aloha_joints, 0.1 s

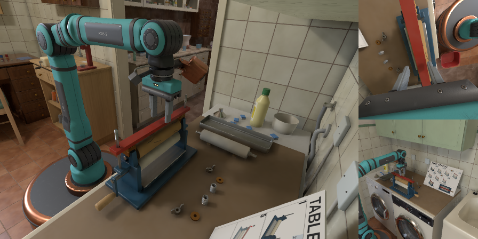R joints 29 -5 93 0 92 -89, 533 -256 229, 0 0 -100, -87 49 0, 45. Base. Camera 626 -764 510, -6 87 -49, 99 10 7
[0.498, -0.094, 1.622, 0.003, 1.609, -1.560, 0.41, 0.000, 0.000, 0.000]

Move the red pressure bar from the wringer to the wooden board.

[0.500, -0.114, 1.693, 0.002, 1.563, -1.561, 0.41, 0.000, 0.000, 0.000]
